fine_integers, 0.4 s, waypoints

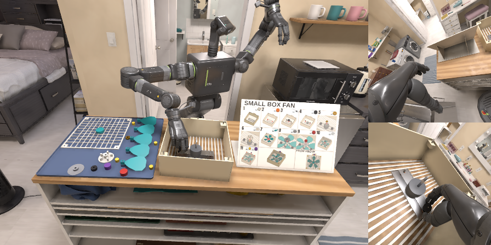R 479 -396 39, 0 -1 -100, 100 -2 0, 29, tips 15 25 124, 24 69 125, 6 69 126, -10 41 66, -22 39 60. L 261 239 442, 0 0 -100, -100 0 0, 96, tips 15 12 123, 21 -106 124, 4 -106 125, -13 -107 122, -28 -104 102. Base. Camera 1128 -680 640, -76 35 -55, 40 92 3
47938,-39647,3851,22327,21987,-153,2949,1520,2467,12412,2358,6886,12535,585,6946,12575,-952,4057,6552,-2160,3922,5971,26150,23885,44211,22192,-22225,-17,9600,1502,1199,12308,2111,-10565,12424,399,-10619,12530,-1256,-10691,12154,-2815,-10437,10222,0,0,0

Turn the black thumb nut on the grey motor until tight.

48050,-39834,3760,14203,28007,-11,2928,1532,2445,12414,2409,6853,12532,584,6952,12571,-953,4061,6570,-2146,3922,5976,26161,23810,44226,22181,-22206,15,9600,1500,1198,12308,2111,-10565,12424,399,-10619,12530,-1256,-10691,12154,-2815,-10436,10222,-14,-27,-2
